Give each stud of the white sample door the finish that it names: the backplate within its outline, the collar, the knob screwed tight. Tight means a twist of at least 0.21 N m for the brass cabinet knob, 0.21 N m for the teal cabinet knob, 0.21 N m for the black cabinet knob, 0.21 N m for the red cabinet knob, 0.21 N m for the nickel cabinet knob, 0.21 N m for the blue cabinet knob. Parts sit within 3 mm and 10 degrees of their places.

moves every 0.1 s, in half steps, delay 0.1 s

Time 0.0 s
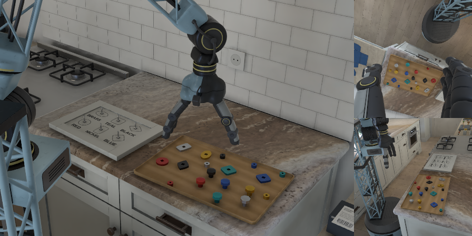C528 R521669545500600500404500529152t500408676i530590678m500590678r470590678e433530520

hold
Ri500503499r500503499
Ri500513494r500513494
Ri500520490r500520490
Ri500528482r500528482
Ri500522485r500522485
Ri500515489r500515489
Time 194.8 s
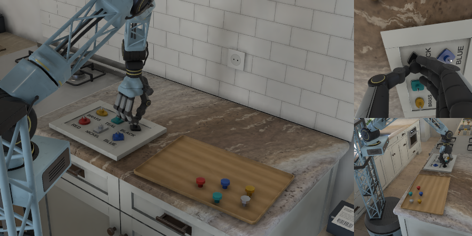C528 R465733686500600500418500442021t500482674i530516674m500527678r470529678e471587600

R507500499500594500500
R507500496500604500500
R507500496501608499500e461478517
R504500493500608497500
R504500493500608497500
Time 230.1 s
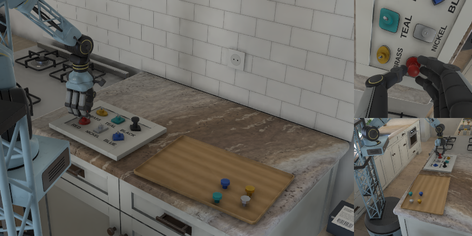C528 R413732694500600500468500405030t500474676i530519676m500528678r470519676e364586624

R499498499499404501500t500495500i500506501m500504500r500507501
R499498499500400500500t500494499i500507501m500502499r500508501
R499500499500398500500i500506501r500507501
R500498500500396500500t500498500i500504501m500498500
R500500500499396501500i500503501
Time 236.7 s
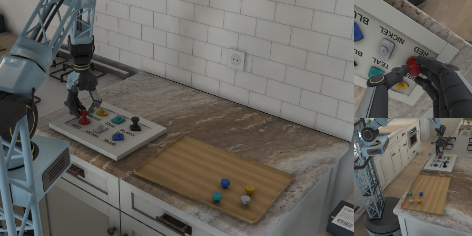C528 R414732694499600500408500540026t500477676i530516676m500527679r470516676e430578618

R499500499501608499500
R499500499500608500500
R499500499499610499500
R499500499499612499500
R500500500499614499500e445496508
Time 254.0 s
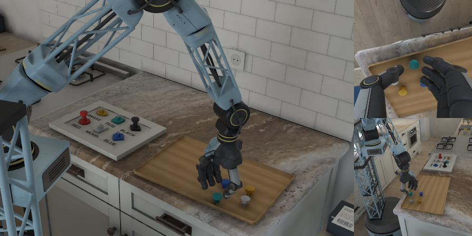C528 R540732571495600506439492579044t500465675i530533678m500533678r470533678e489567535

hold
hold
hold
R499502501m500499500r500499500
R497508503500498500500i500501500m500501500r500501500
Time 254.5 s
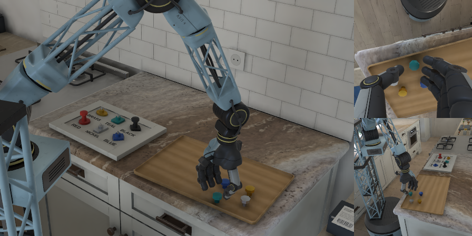C528 R539733571495600506439492579044t500465675i530533678m500533678r470532678e489567535

R496518504t500507499i500497500m500496500r500496500
R497524506500498500500t500501500i500500501m500499500r500499500
R499528504
R499528501501498499500t500511498i500494499m500494499r500494499
R499522499t500500501i500498500m500499500r500499500
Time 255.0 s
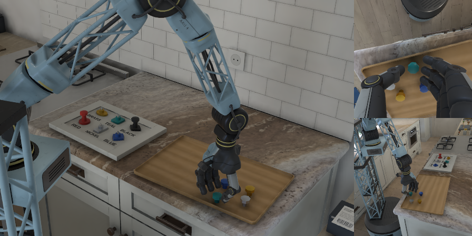C528 R539739572495600506438492578039t500468675i530532678m500530678r470530678e493571536

R499512499t500504500i500497500m500497500r500498500
R500504500500500500500t500496501i500501500m500502500r500502500
Rm500501500
Rr500501500
hold
hold
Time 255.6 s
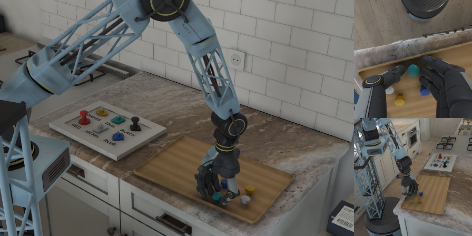C528 R539741572495600506437492577037t500468676i530530678m500529678r470529678e493572536

Rt500503500i500497500m500497500r500498500
Rt500507500i500494500m500494500r500494500
Rt500510500i500491500m500491500r500491500
Rt500504500i500498500m500498500r500497500
Rt500500499i500502500m500501500r500502500
Rt500504498i500502500m500498499r500502500
Rt500507497i500499499m500496498r500499499
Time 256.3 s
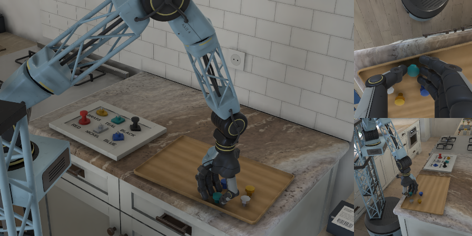C528 R539741572495600506437492577030t500473676i530525678m500527678r470525678e493572536

Rm500495498
R500496500t500508498i500495499m500493498r500496499
R500492500m500492498
R500484500
R500476500i500498500m500490498r500498500
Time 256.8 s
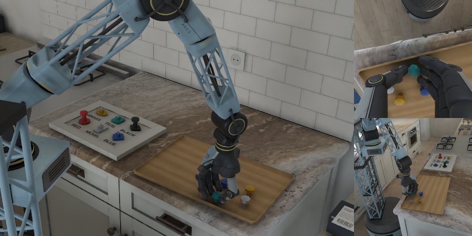C528 R539740572495600506437492577027t500476675i530521677m500527678r470522677e493571536

R500470500
R500468500r500498500
R500474500t500507498i500499500m500489497
R501482501
R500492500
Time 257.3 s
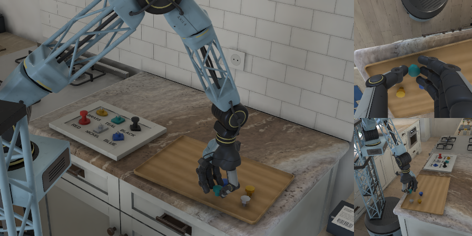C528 R539733572495600506437492577027t500476675i530520677m500527678r470520677e489567535

hold
hold
hold
R494492509500496500500
R487480519500490500500
R471462541500478500500
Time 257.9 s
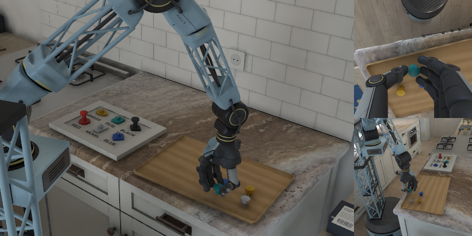C528 R538732573495600506436492576027t500477675i530519677m500527678r470519676e488566535

R455452563500466500500
R439456586501454501500
R428472600500446503500
R426486607500442503500
R425496608501442501500
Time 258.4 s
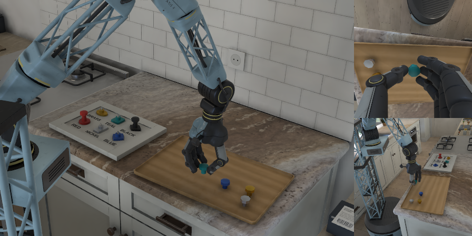C528 R524723592493600504413492548027t500477675i530519677m500527678r470519676e481560543

R425500608501442501500
R425500605501442501500
R423500607500442503500
R423498607501442501500
R426498607501442501500
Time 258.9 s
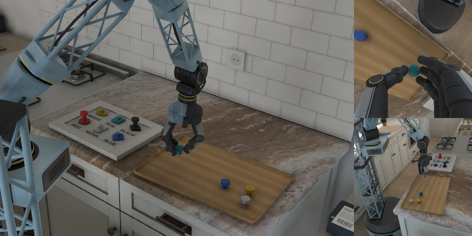C528 R505722619490600499400490498027t500477675i530519677m500527678r470519676e480563557

R425500605501442501500e491522567
R423500607500442503500
R423498607501442501500
R423500607501442501500
R425500605500442500500
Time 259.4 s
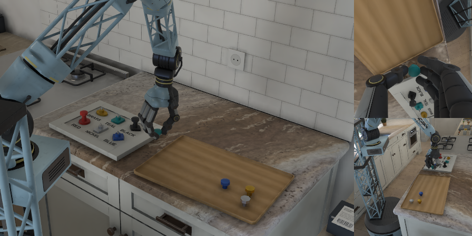C528 R485722646491599495415489449027t500477675i530519677m500527678r470519676e477570574

R423500607500442500500
R422500608500442500500
R423500607500444500500
R425500605500444500500
R423500607501442501500i500499500m500488497
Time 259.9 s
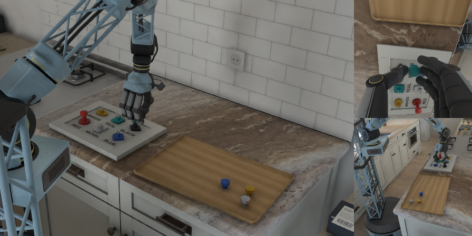C528 R466722673494599490451488413027t500477675i530519677m500527678r470519676e472581594

R425500603500442500500
R432504593500448500500
R443508578500458500500
R464516551500472500500
R482520527501484499500
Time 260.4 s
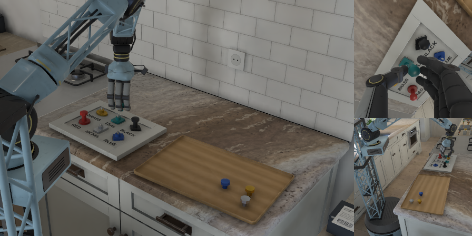C528 R448723697499599487494487401027t500476675i530518677m500527678r470519676e465594610

R493518510
R496512501
hold
hold
hold
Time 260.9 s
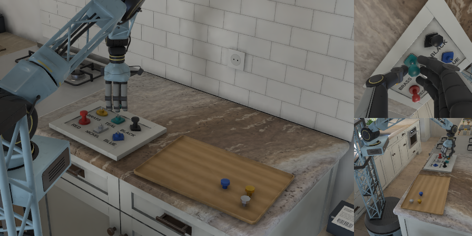C528 R447727699500599488498488401027t500476675i530518677m500527678r470519676e464596612

hold
hold
R501504499499500501500
R501506499
R503510500499500504500
R500512500
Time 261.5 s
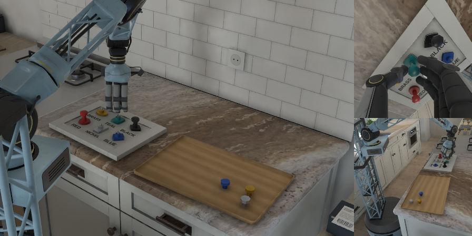C528 R447728699499599487498487401027t500476675i530518677m500527678r470519676e465597612

R501512499
R499510499
R500508500
R500510500t500507499m500487496r500499500
R500508500
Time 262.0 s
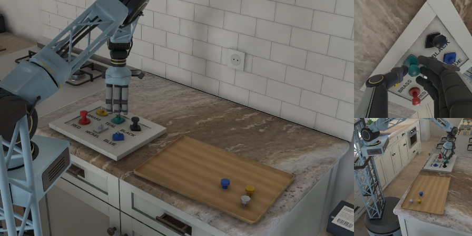C528 R447731699498599487498487401027t500476675i530518677m500526678r470519676e465599613

R500506500
Ri500499500m500486496r500499500
hold
hold
R501500499504508499500
R501500499508518497500
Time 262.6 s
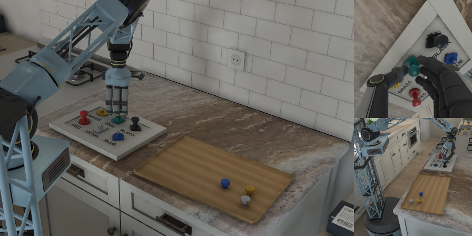C528 R447731699498599487498487401026t500477676i530517676m500527679r470518676e465599612

R501500496511534497500
R503500497511552497500
R503500497511570494500
R501500499510582493500
R501500499508592494500
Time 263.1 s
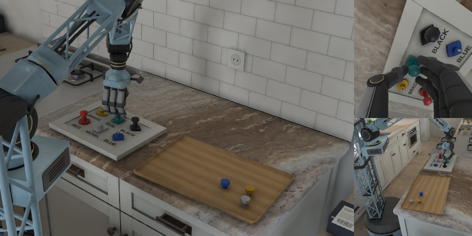C528 R447731698499600497457497410026t500476676i530517676m500526678r470518676e461590610

R501500499503598497500
R501500499501602499500
R501502499501602499500
R501500499501604499500
R501500499499606499500
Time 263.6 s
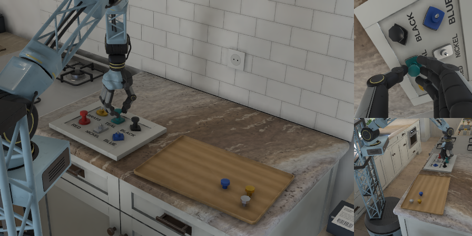C528 R447731697499600500403499475026t500476676i530517676m500526678r470518676e450584613

R501502499499608499500
R501502499500608497500
R500500497500606497500
R499500499499606499500
R500502500499608499500
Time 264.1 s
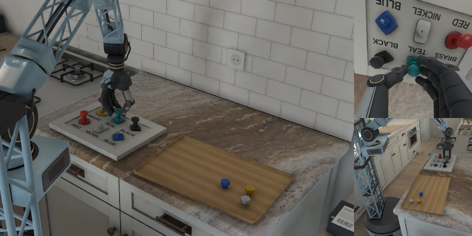C528 R447731697500600500423499564026t500476676i530517676m500526678r470518676e437580617

R499502499499610499500
R499502499500610497500
R500502500500612497500
R499502501499612499500
R499502501500612500500
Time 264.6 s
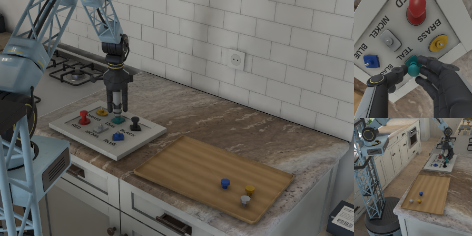C528 R446732697500600500510500599026t500476676i530517676m500526678r470518676e423579621

R499502501500612500500
R500502500499610499500
R499502501499608499500
R499502501499606499500
R499502501500606500500
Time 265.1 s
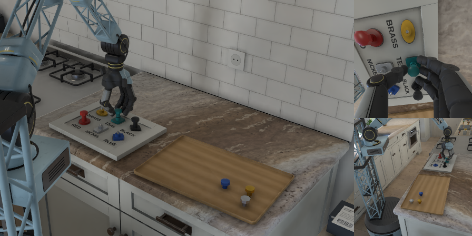C528 R446732698500600500588500547026t500475676i530517676m500525678r470518676e409581625

R500502503500606500500
R500502503499606499500t500509497m500489497
R500502503499604499500
R501502501501602499500
R501502501501602499500
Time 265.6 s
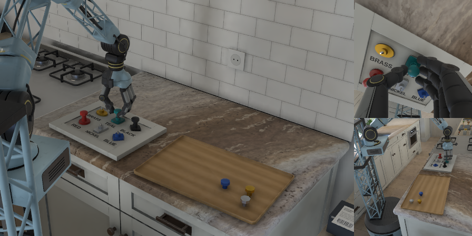C528 R446732698500600500590500457026t500476676i530517676m500526678r470518676e397586629

R501502501500602500500
R503500503500600500500
R501500501500598500500
R503500500500598497500
R503502500500598497500
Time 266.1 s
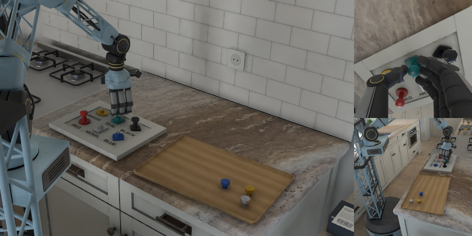C528 R447732698499600500523500403026t500476676i530517676m500526678r470518676e386592632

R503500500501596499500
R503500500501594499500
R503500500500590500500e466530509
R503500500500572500500
R503500500500548500500
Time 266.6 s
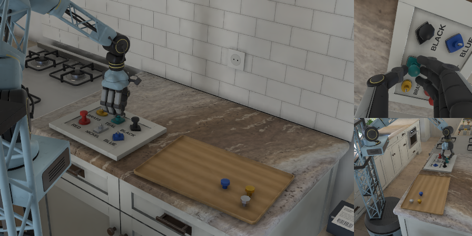C528 R447732698500600500444499417026t500477676i530517676m500527678r470518676e377599634

R501500501501526499500
hold
hold
R500500500500494500500t500506498m500488497
R499498501500488500500t500503499m500494499
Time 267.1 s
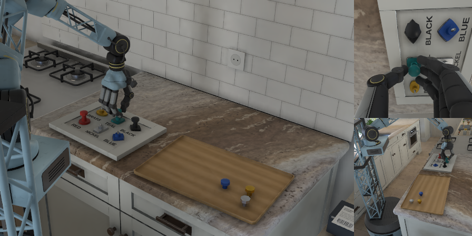C528 R447732698500600500430500428026t500477676i530517676m500527678r470518676e376599634

R497498500500476500500t500499500m500500501
R497498500500460500500i500501500m500501500r500501500
R497500500500434500500
R497502500500414500500t500499500i500502500m500501499r500502500
R499500499500404503500t500498500i500503500m500502500r500503500e534474491
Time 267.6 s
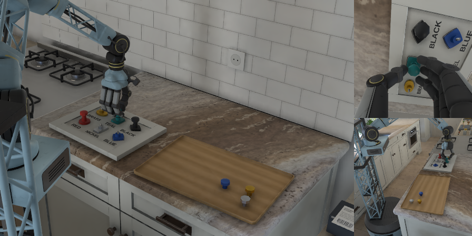C528 R447732698500600500461500408030t500475676i530518677m500528679r470519676e380595633

R499498499500404503500t500493500i500507501m500506500r500507501
R499500499500404500500t500492499i500508501m500505500r500508501
R500500500500402500500t500495499i500508501m500502499r500507501
R500500497499400501500m500499500
R501498499499400501500t500501500m500497500r500503501
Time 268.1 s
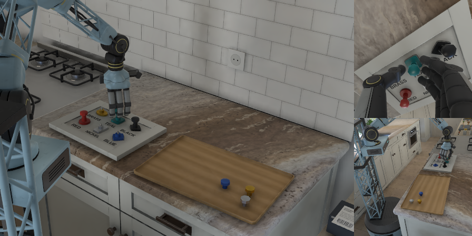C528 R446732698500600500545500411041t500468676i530527677m500533678r470527677e390589630

R501498499501400501500t500501500m500497500
R499500499501400501500m500497500
R499500499499398501500
R500500497499396501500
R501500499499396501500
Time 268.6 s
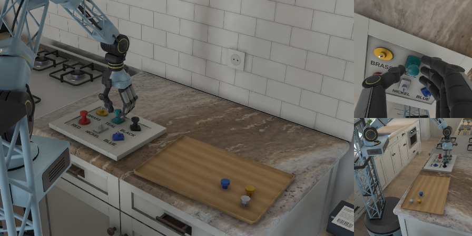C528 R446732698500600500598500480037t500469676i530528678m500529678r470529678e402583627

R501498499501394501500
R501500499500392503500
R501500499499392501500
R501500499500392500500
R501498499501392501500
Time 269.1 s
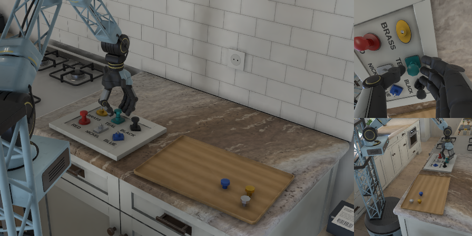C528 R446732698500600500573500568037t500469676i530528678m500529678r470529678e416580623

R501498499500392503500
R503500500499392501500
R501502501499390501500e547502490
R500500500500390500500
R503500500501392501500
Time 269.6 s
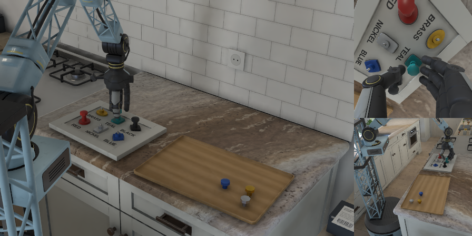C528 R447732698500600500484500599037t500469676i530528678m500529678r470529678e429580620

R503500500500392503500
R501500501499392501500
R499500501500392500500
R499500501500392500500
R500500500501392501500
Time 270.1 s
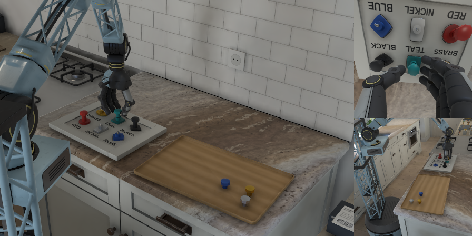C528 R447732698500600500410500543037t500469676i530528678m500529678r470529678e442582616

R501500501500394503500
R500500500499396501500
R500500500500398500500
R499500501501398501500
R499500499501396501500
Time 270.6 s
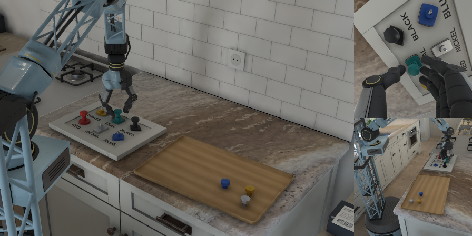C528 R447731698500600500412500453037t500469676i530528678m500529678r470529678e455586612

R500500500500398500500
R499500501500400500500
R497500500500404500500
R499500499500408500500
R500500500500426500500
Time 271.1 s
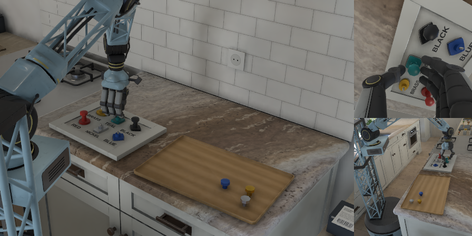C528 R447731698500600500481500402037t500469676i530528678m500529678r470529678e465592608

R500502500499450501500
R499500501501472501500
hold
R499498499500498500500
R500500500
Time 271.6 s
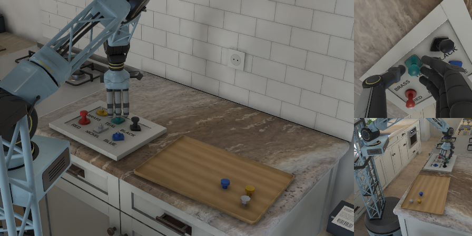C528 R447731698500600500514500401037t500469676i530528678m500529678r470529678e468594607

hold
Rr500499500
Rt500503500i500497500m500496500r500496500
R500500500500502500500t500507500i500494500m500492500r500492500
R500502500t500510500i500491500m500489500r500490500
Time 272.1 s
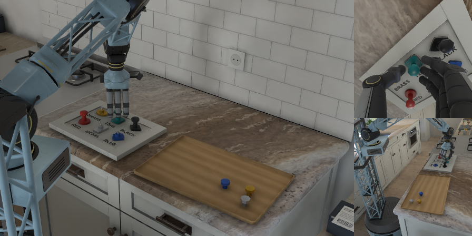C528 R447731698500600500514500401033t500471676i530526678m500527678r470526678e468594608

R500500500500502500500t500506501i500495501m500500499r500495500
Rt500499500i500496500m500501499r500495500
R500502500500502500500t500501500i500501501m500496499r500499500
R500502500500508500500t500505498i500499499m500492499r500497499
R500500500500516500500t500510497i500497499m500491499r500496499
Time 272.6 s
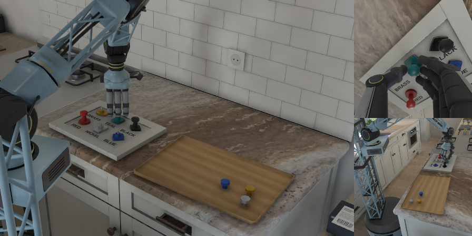C528 R447732698500600500511500401028t500474676i530521678m500526679r470519678e467594608

R500500500500534500500t500512496i500495498m500491498r500495498
R500500500500556500500
R500500500500576500500m500490497
R501500499500588500500m500489497
R501500499501596499500
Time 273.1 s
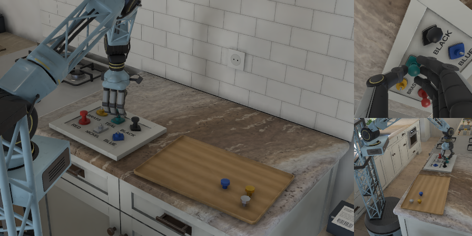C528 R447732698499600500460499409026t500476676i530516676m500526679r470514676e462590610

R501500499501600499500
R501500499499602499500
R501500499499602499500
R501500499499602499500
R500500497501604499500
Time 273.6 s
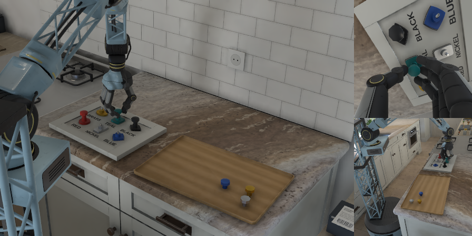C528 R447732698499600500403499475026t500477676i530516676m500526679r470514676e451585613

R499500499501606499500
R499500499500608497500
R499500499499608499500
R500500500499608499500
R500500500500606500500
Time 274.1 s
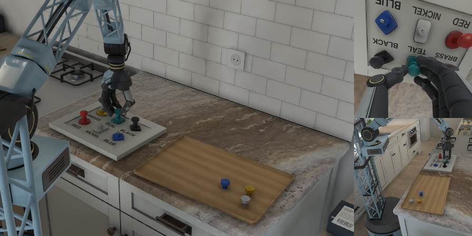C528 R447732697499600500424500565026t500477676i530516676m500526679r470514676e438581617

R500500500500606497500
R500500500500606497500
R500500500499608499500
R500500500499610499500
R500500500499612499500
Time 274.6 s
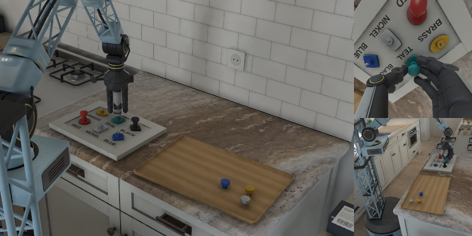C528 R446732697499600500509500600026t500477676i530516676m500526679r470514676e424580621

R500500500500610497500
R500500500500608497500
R500500500499606499500
R501500501500606500500
R501500501500608500500
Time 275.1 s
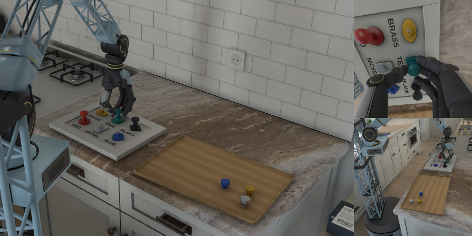C528 R446732698500600500587500549026t500476676i530516676m500526679r470514676e411581625

R501500499499608499500
R501500499499608499500
R501500499500606497500
R501500499501604499500
R503500500500602500500
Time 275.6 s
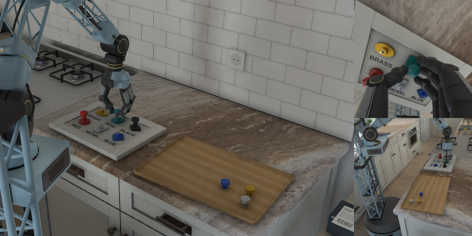C528 R446732698500600500591500458026t500476676i530516676m500526679r470514676e398585629

R503500500500602500500
R501500499500602500500
R501500499500602500500
R501500499500600500500
R501500499499598499500
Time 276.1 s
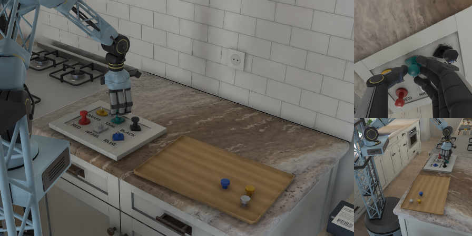C528 R446732698499600500523500403026t500476676i530516676m500526679r470514676e387591631

R501500499499596499500
R501500499500596497500e442544513
R501500499501594499500e437550513
R501498499501584499500
R501500499500560500500
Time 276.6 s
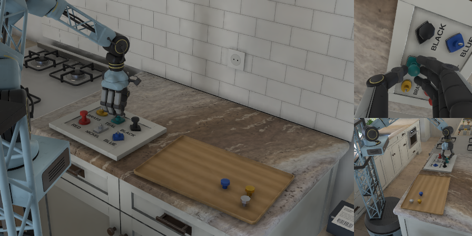C528 R447732698500600500444500417027t500476676i530516676m500526679r470514676e375601634

R501500499500536500500
R500498500500516500500t500509497m500488496
hold
hold
hold
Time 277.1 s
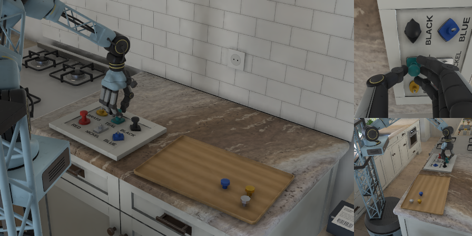C528 R447732698499600500431499428026t500476676i530516676m500526679r470514676e374602635

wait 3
R499496499501496499500t500506498m500492498
R499496499501490499500t500501500m500498500
R499496499500478500500t500499500i500501500m500501500r500501500
R499498499500462500500
R499500499500438500500t500500499i500502500m500501499r500502500e516484496
